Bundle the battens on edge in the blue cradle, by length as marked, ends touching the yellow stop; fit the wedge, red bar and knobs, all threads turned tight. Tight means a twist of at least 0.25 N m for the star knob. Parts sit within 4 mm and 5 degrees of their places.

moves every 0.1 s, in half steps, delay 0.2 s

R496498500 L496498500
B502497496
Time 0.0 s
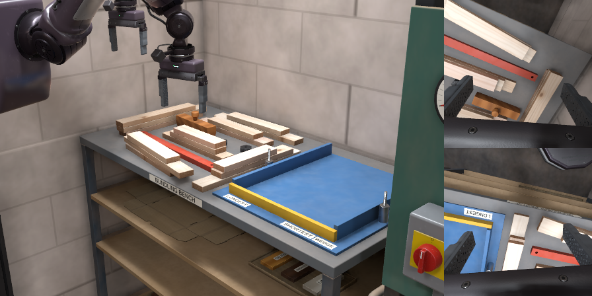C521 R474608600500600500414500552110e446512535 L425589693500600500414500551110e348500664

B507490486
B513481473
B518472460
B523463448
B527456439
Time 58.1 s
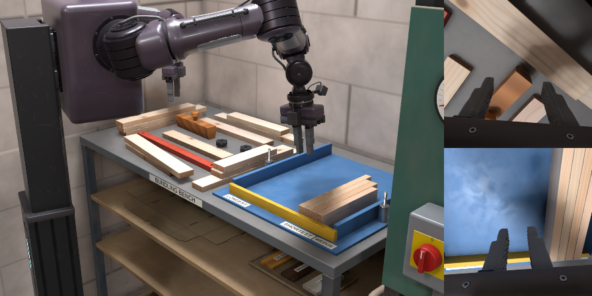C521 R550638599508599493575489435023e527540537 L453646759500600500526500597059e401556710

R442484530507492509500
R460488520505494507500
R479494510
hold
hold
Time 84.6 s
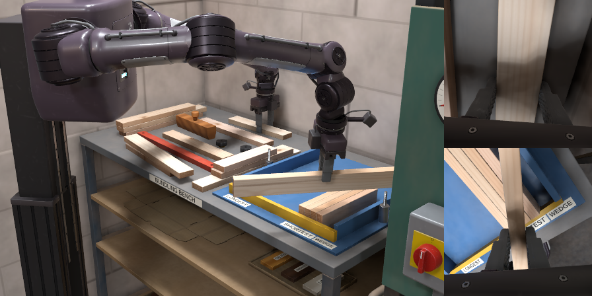C521 R561637554498598517512517402019e494549512 L538671741500600500572500569049e486577684

L491402491e491434525
L490394481500504500500e475426540
L488402466498510500500e459432546
L487436440498520500500
L489466416500532500500
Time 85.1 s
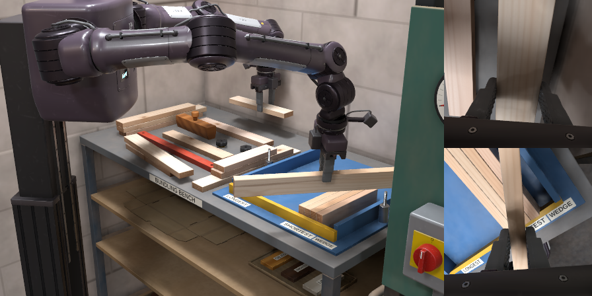C521 R561638554498598517512518402019e494549512 L538647738500600500575500567049e479559695

L491482402500538500500
L490492392500540502500
L490496388500542500500
L492494390498544500500
L490494392498544500500
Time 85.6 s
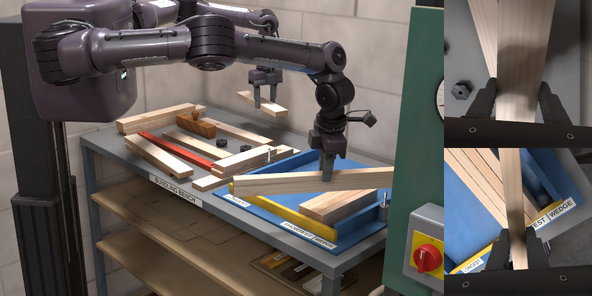C521 R561638554498598517512518402019e494549512 L536643712500600501593499536049e464555703

L490494392500542500500
L488494394500542500500e519490488
L490494392498542502500
L492494392500542500500
R496498498 L490496392500542500500
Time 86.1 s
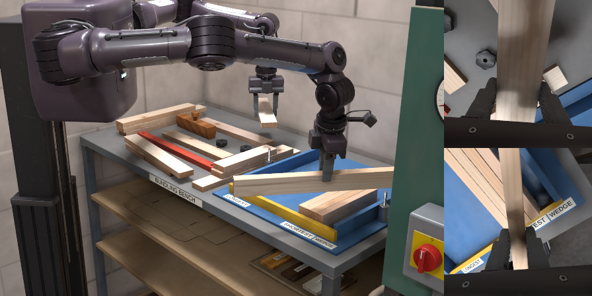C521 R561637554498598517512517402019e494549512 L534642683500600500600500496049e466554703

L490494392500542500500
L490494394500542500500
L489496398498540500500e550480463
L491494402498538500500
L493494421500532500500
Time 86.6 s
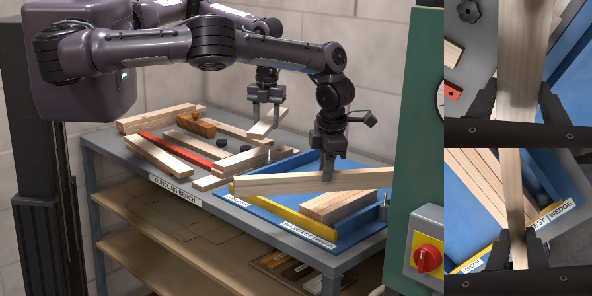C521 R561638554498598517512517402019e494549513 L533641654500600500590500456049e476551696

L492496443500522500500
L496496467500512500500
hold
hold
hold
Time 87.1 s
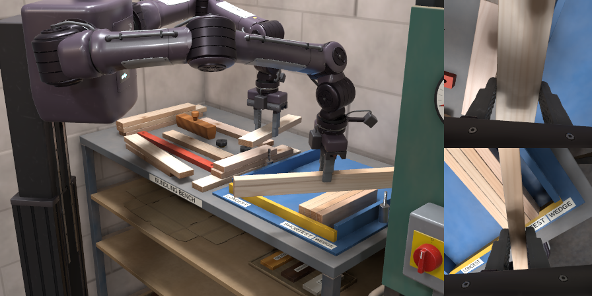C521 R561638554498598517512518402019e494549513 L532641640500600500580500441049e483549691

hold
hold
hold
R494496495 L498498500
hold
L498498500
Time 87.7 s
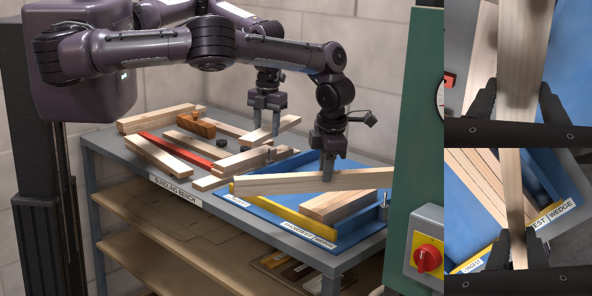C521 R561637553498598517512518402019e494549512 L532641641500600500581500441049e483550691

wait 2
B500500502
B500499509
B501499521
B502498535
B503497547
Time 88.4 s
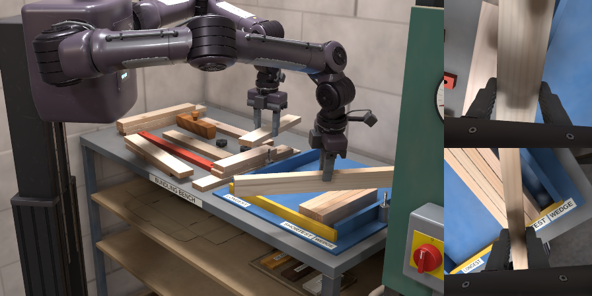C521 R561637556497598517514518403019e496549515 L531641643500600500582500442049e480550693

B503496557
B503496564
B503496569
B504496572
B504495572
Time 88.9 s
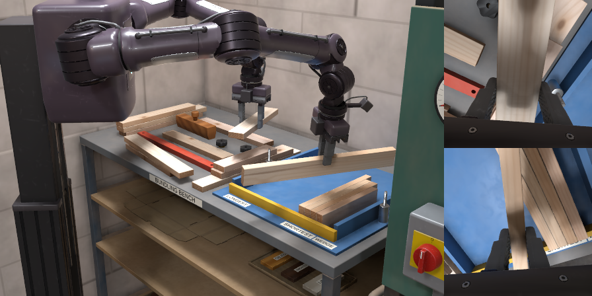C521 R565637586494598516534518408019e510549534 L517641665500600500592500461049e454550703

B503495569
B503496565
B503497558
B503497548
B502498536
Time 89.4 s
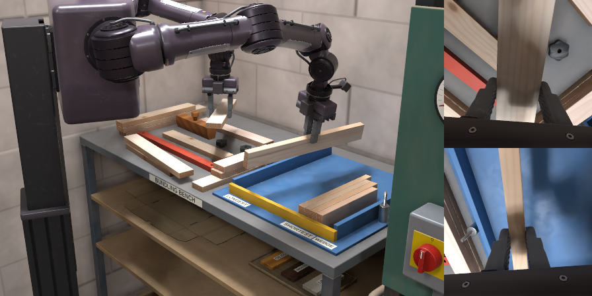C521 R559637625490598514557517420019e521549559 L493641688500600500599500486049e423550708

B501499524
B500499511
hold
hold
hold
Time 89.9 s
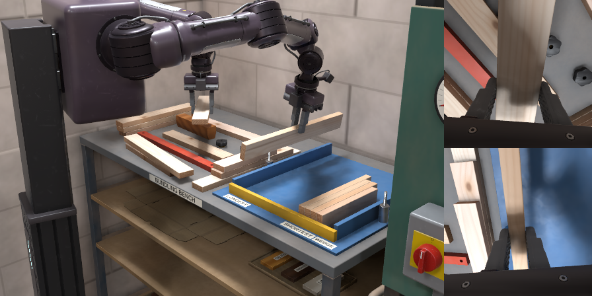C521 R555637639488598513565517426019e523549567 L482641695500600500600500497049e413550708

hold
hold
hold
hold
hold
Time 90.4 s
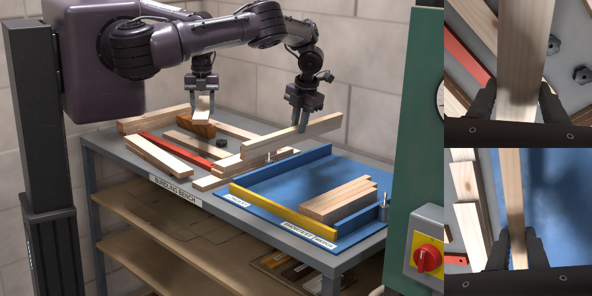C521 R555637638488598513565517426019e523549567 L482641695500600500600500496049e414550708

hold
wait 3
R496498496
hold
R496510496
R496526496502500502500
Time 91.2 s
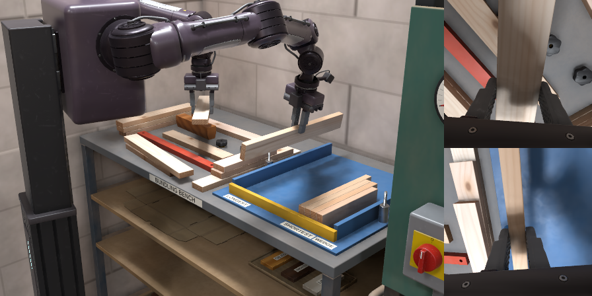C521 R555637638488598513565517426019e523549567 L482641695500600500600500496049e414550708

R497546494506500505500
R497560494508500505500
R497566492506500505500
R495566491506500503500
R495554493504500502500
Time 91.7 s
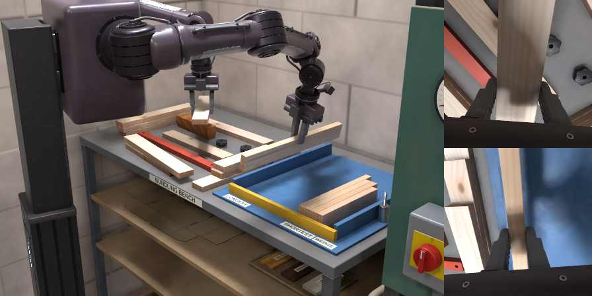C521 R555649638485597517564522427019e523558567 L483641695500600500600500496049e414550708

R496538496
R492520495 L505496489501506494500
R485506492 L517496474499512488500
R481502490 L531494455498522480500
R481502488502500500510 L541492440495530471500
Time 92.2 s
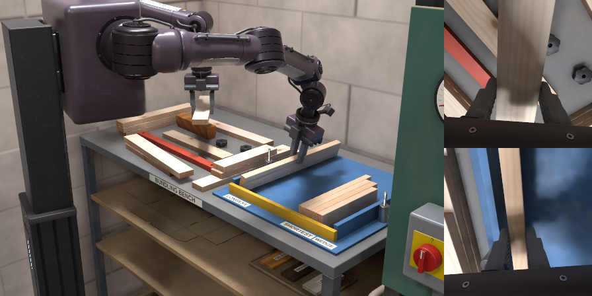C521 R554661638484597518564525427019e523564567 L484641693503600500600497493049e413550708

R481502486500500502504 L548490431492534465500
L548488427490536465500
R485490486 L547488425488536466500
R489474487 L547488423486536466500e502510500
R501450492 L547488423484536466500e504512500
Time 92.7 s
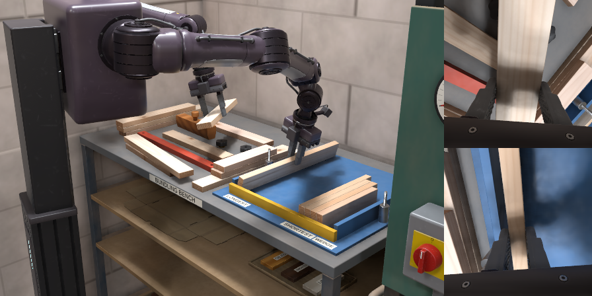C521 R552661637485597520564525427021e525563563 L497640677529595488588469465049e409553709

R500434498502500502500 L549488425481536470500e512518501
R481424508507500507500 L548490429479536471500e521520496
R460420518516500516520 L544490430477534473500e526518499
R441428524526500523500 L533490441480526480500e527516497
R428436528531500528500 L521490456487518487500e528510499
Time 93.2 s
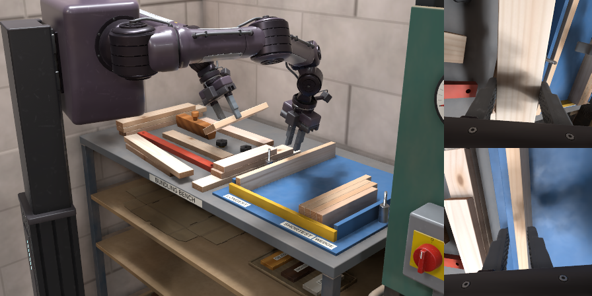C521 R549645638480595523563530428023e527555557 L510637657546579460560439448049e412557709

R424440530535500530500 L511492473493512491500
R424444534535500530500
R432468537528500523500
R441496538518500516500
R458516532509500509500
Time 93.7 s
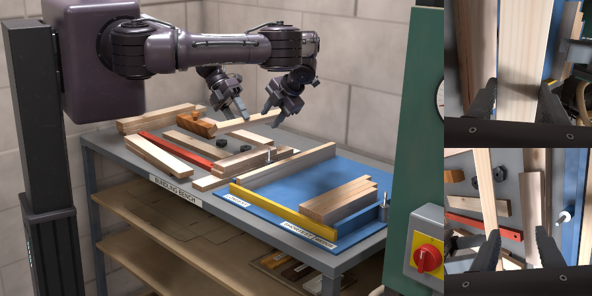C521 R530629647458576549550565443043e530561543 L515636649547571447547429447049e414559709

R473522523
R485516510
L498498496
hold
hold
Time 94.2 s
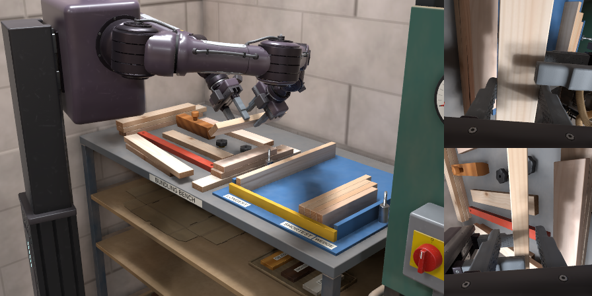C521 R521633654454571553547570447043e529566545 L515636649547571447547429447049e414559709

hold
hold
R500500500
L498498500
R498498500
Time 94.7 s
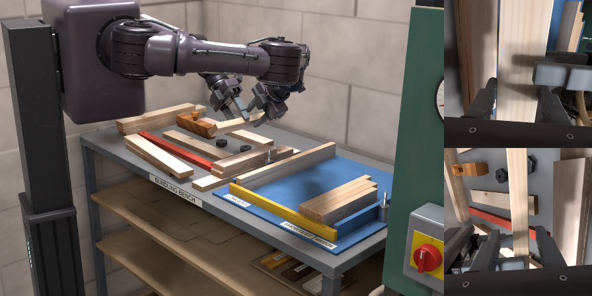C521 R522633654454571553547571447043e529566545 L515636649547571447547429447049e414559709

R498498498
hold
hold
R498498498500500500472
hold
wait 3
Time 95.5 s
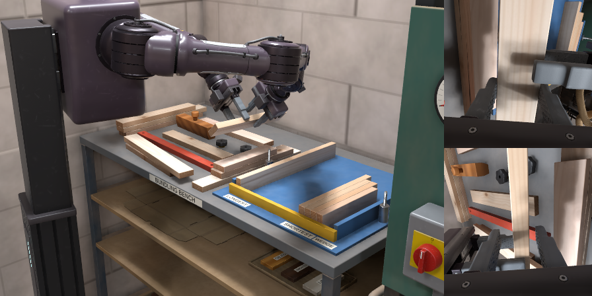C521 R522633654454571553547570446043e529566546 L515636649547571447547429447049e414559709

hold
hold
R496496498502498500500
L498502496500502502523
R496496498502498500494
hold
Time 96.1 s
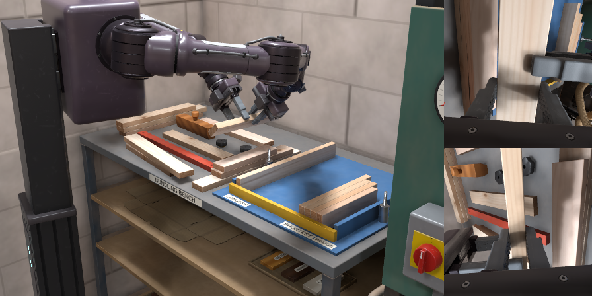C521 R522633654454571553546570446019e529566546 L515636650548571448547429447049e414559709

hold
L498500496
R498498498
L496494502
L487480513
